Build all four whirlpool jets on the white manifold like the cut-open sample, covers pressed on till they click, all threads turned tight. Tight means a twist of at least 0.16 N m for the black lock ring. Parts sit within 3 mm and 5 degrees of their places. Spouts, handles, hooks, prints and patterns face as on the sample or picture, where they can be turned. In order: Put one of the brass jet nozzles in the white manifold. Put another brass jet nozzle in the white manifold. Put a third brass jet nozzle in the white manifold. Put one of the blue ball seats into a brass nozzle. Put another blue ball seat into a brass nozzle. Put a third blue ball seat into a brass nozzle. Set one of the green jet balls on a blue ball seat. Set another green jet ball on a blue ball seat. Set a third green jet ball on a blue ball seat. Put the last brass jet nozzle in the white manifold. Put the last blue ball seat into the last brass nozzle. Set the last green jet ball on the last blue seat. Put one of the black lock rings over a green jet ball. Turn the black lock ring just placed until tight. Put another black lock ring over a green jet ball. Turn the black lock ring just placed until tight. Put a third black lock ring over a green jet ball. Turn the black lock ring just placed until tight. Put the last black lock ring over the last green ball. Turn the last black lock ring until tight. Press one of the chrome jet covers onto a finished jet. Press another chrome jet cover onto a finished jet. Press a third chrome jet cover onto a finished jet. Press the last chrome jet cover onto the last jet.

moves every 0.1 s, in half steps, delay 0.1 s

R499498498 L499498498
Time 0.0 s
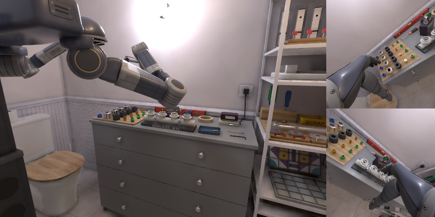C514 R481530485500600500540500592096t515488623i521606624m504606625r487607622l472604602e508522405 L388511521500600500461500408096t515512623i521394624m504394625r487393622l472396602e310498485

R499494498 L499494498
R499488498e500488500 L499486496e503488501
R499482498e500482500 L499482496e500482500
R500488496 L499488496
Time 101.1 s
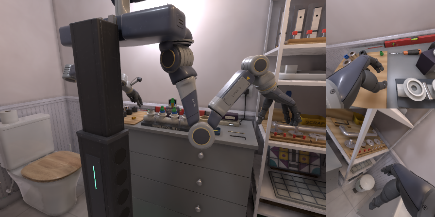C514 R606549402500600500600500503096t515488623i521606624m504606625r487607622l472604602e535558393 L454565547539592503507500400033t515477625i523430625m507429625r490460566l478461560e359510504

L464518514503466492500e495538469
L466520513503468492500
L468520512503468492500
L471520510503466492500
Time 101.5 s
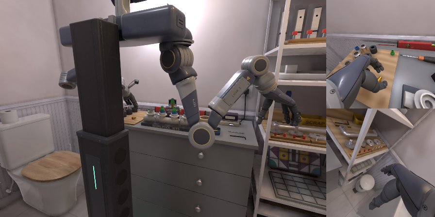C514 R606549402500600500600500503096t515488623i521606624m504606625r487607622l472604602e535558393 L448568550543589513529500404033t515477625i523430625m507429625r490460566l478461560e358517499

L474518506503466492500
L478518505505468493500
L482516505505468493500e520544481
L487514502505466493500e525544492
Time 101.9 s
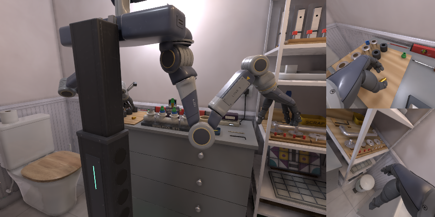C514 R606549402500600500600500503096t515488623i521606624m504606625r487607622l472604602e535558393 L442573553543586528555500416033t515477625i523430625m507429625r490460566l478461560e361530491

L493512499505466493500
L496510497504472496500
L499506498504478498500
L499502498504488498500
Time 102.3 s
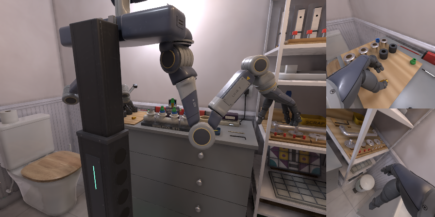C514 R606549402500600500600500503096t515488623i521606624m504606625r487607622l472604602e535559393 L440575553539583540571500430033t515477625i523430625m507429625r490460566l478461560e366537490

L499500498
hold
hold
L501518497499492498500
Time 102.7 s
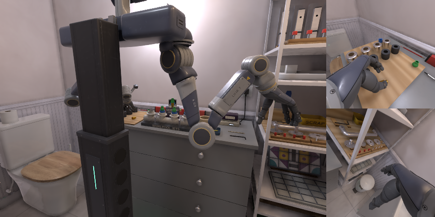C514 R606549402500600500600500503096t515488623i521606624m504606625r487607622l472604602e535559393 L440576554538582543575500434033t515477625i523430625m507429625r490460566l478461560e368539489

L501536497499484498500
L501542497500486500500
L499542498500492500500
L499536498
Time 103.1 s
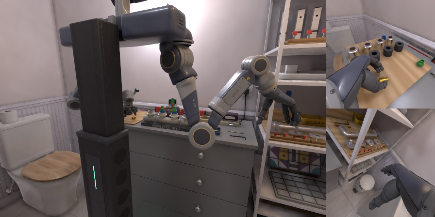C514 R606549402500600500600500503096t515488623i521606624m504606625r487607622l472604602e535559393 L441585553534582546581500441033t515477625i523430625m507429625r490460566l478461560e372544488

L496528497e501498502
L498518496
L499510498
hold
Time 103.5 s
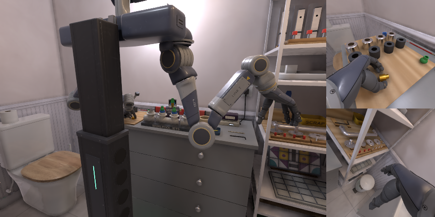C514 R606549402500600500600500503096t515488623i521606624m504606625r487607622l472604602e535558393 L441589553534582546581500441033t515477625i523430625m507429625r490460566l478461560e372544488

L497502499
hold
Lm499499501
Lt500494500i500503501m499503501
Lm499504501
L499502498t500494499i500505500m500504500
